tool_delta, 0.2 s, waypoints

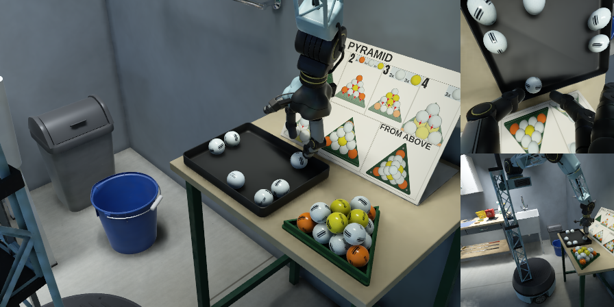R 151 650 1012, -8 98 17, -39 -19 90, 47, tips 0 -36 176, 30 123 159, 0 34 178, -30 124 157. Camera 736, -2 56 83, 100 3 0

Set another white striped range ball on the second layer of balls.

R500498510t500499500i500502498m500500500r500500500
